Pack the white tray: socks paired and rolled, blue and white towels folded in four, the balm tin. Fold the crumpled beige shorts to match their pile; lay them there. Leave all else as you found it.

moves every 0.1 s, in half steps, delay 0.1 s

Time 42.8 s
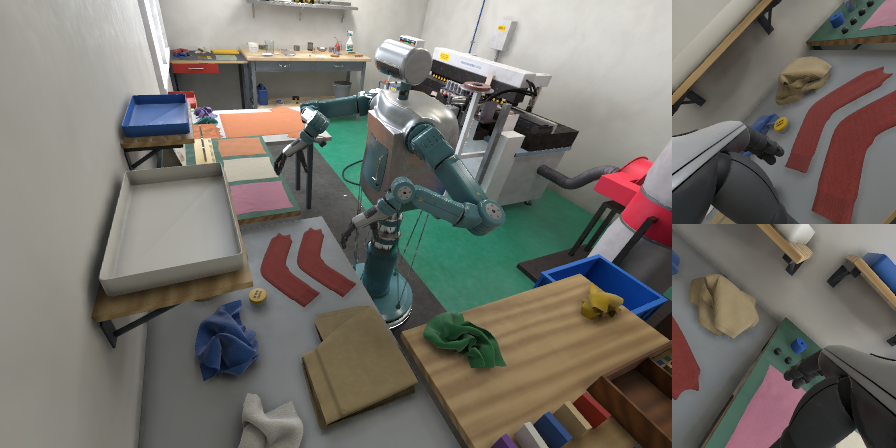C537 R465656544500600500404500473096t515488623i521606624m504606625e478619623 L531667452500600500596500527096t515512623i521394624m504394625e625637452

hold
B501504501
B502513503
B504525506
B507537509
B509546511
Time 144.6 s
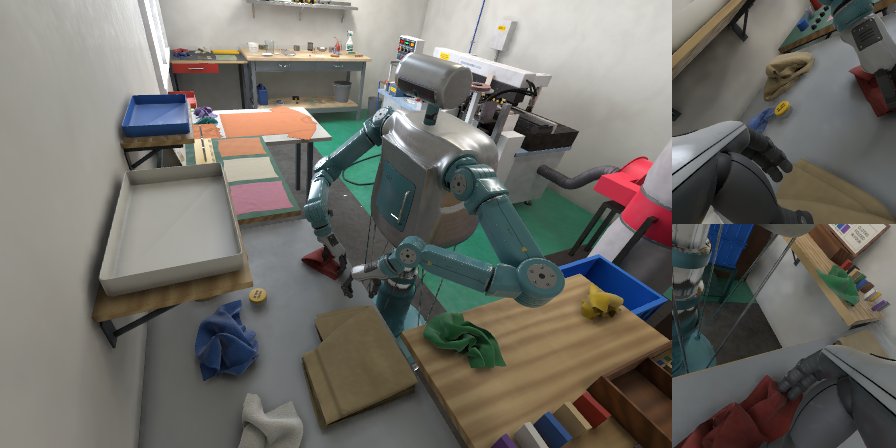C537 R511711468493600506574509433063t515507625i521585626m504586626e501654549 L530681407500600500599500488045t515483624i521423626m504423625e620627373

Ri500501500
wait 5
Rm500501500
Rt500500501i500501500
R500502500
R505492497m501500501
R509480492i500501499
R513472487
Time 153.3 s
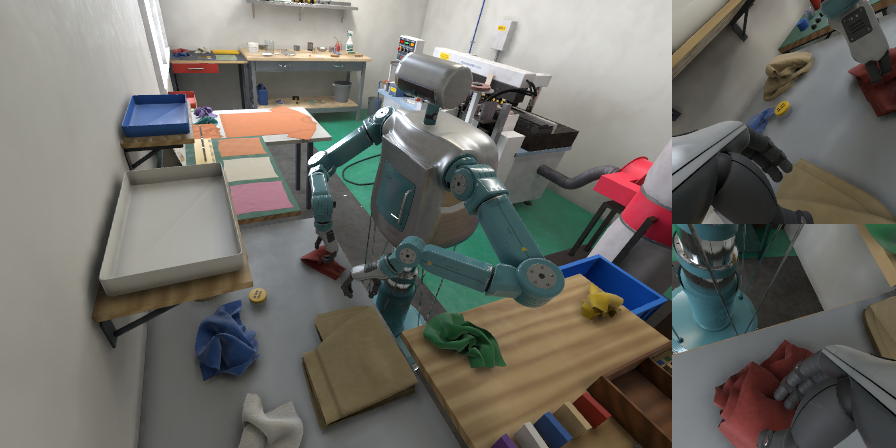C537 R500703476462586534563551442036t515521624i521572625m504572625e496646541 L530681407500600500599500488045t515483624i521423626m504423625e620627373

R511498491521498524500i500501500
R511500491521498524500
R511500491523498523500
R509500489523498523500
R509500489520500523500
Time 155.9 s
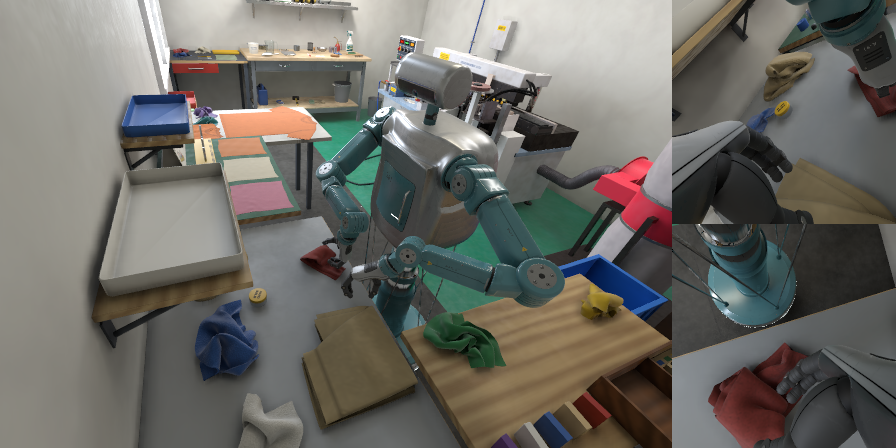C537 R507696469439561551546579461054t515512624i521581626m504581625e501643520 L530680407500600500599500488045t515483624i521423626m504423625e620627373

R493484507479504476500
R489484509479502476500
R488486510479502476500
R486486512480504477500
R487488513480504477500
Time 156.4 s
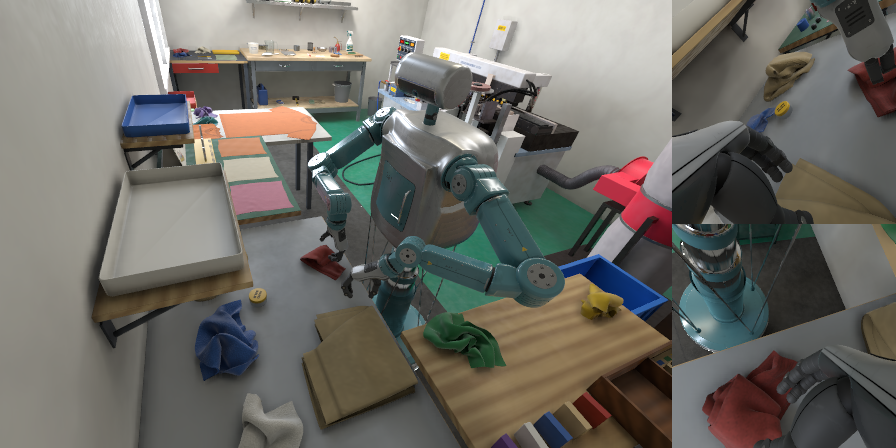C537 R505692471456581539560558446054t515512624i521581626m504581625e495643534 L530681407500600500599500488045t515483624i521423626m504423625e620627373

R486492514479502476500
R486494514477502477500
R486496514477504477500e505518554
R484498515477506477500e509522554
R482500517477506477500
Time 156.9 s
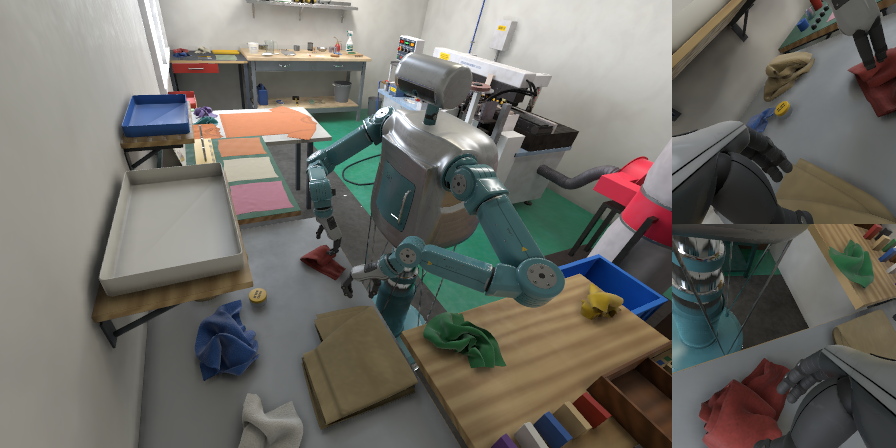C537 R502690474477595522569532434054t515512624i521581626m504581625e495647549 L530680407500600500599500488045t515483624i521423626m504423625e620627373

R482502519476506478500
R480502520476508478500
R478502522476508478500
R477502523476506478500
R475504524476506478500
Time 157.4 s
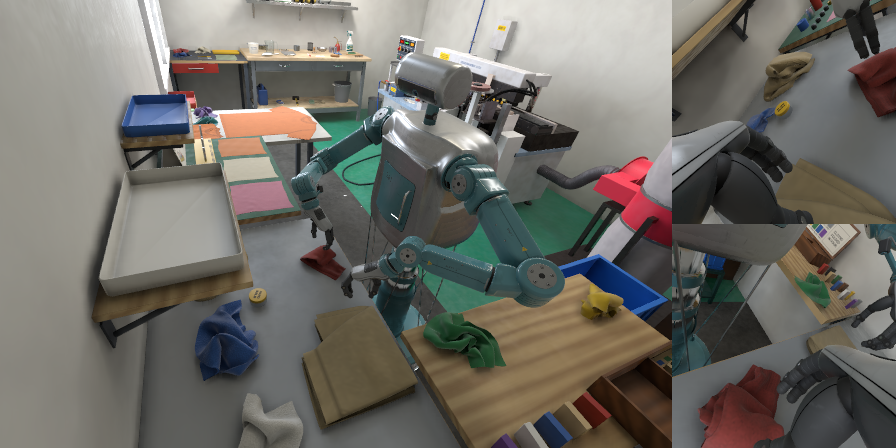C537 R497691478498600500568501426054t515512624i521581626m504581625e498651563 L530681407500600500599500488045t515483624i521423626m504423625e620627373

R474506527476506478500
R476506525476506478500
R483504518485504484500
hold
hold
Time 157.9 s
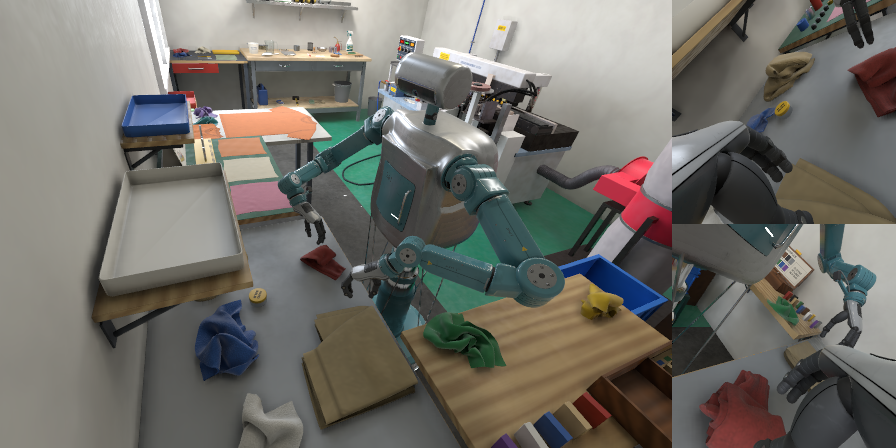C537 R493692483516597481562476425054t515512624i521581626m504581625e502653569 L530681407500600500599500488045t515483624i521423626m504423625e620627373

R500502500500500500500
hold
hold
R505518504500496500500
R512534507500492500500
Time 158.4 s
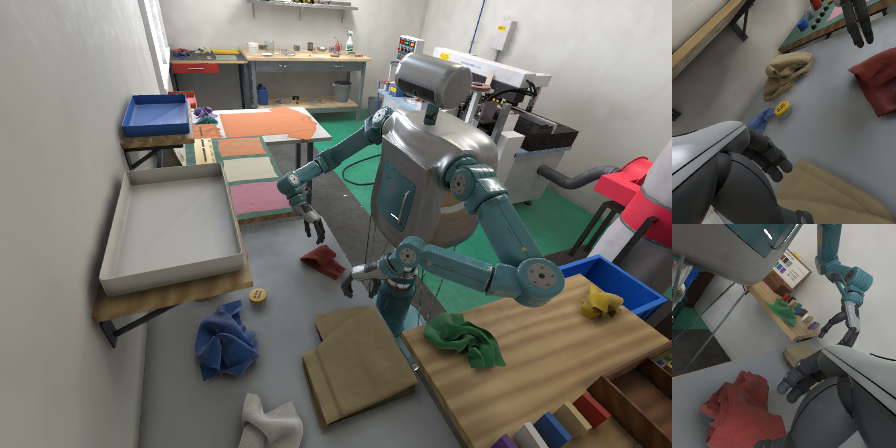C537 R493692483516597481562475426054t515512624i521581626m504581625e502653569 L530681407500600500599500488045t515483624i521423626m504423625e620627373

R512540507500490500500
R508536504500492500500
R504534502500494500500
R501532502
R501528502
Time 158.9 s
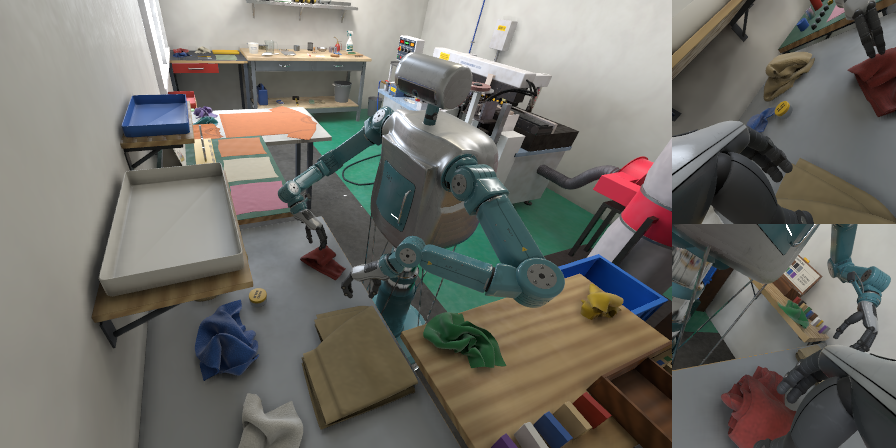C537 R495702485517597482567475430054t515512624i521581626m504581625e504656567 L530681407500600500599500488045t515483624i521423626m504423625e620627373

R501526502
R500524500497498499500
R499522498
R497520499
R500518500
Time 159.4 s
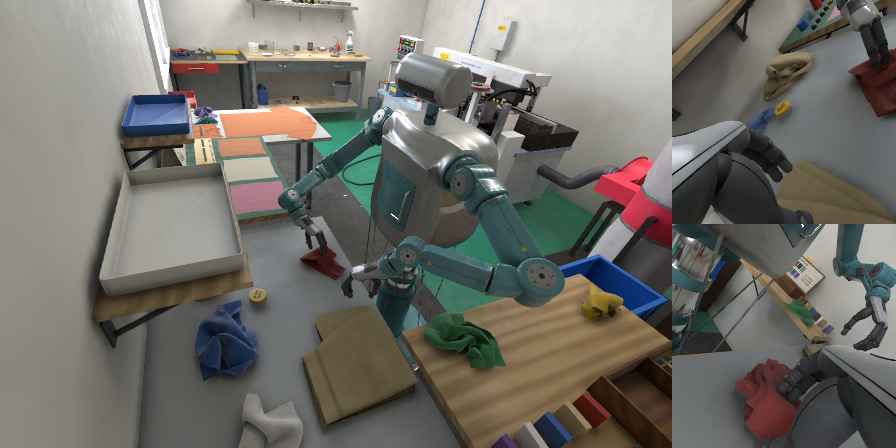C537 R495709485518597481568474431054t515512624i521581626m504581625e506658565 L530681407500600500599500488045t515483624i521423626m504423625e620627373

R500510500
hold
Rm500501500
hold
Rt500504500i500497499m500498500
R502502499t500506500i500495499m500495500
R502500496i500495500
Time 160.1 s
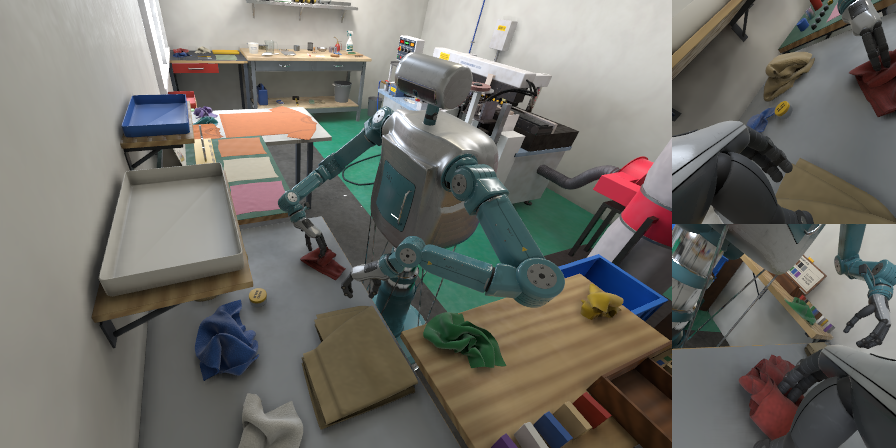C537 R495710485518597481568474431052t515514624i521580625m504581625e506658565 L530681407500600500599500488045t515483624i521423626m504423625e620627373

R502500496503500501500t500504500i500496500m500495500
R502498496504500502500t500504500i500495500m500496500
R504498495m500496500
R504498495503500505500t500503500i500496500m500496500
R506498494506500506500t500503500i500496500m500496500
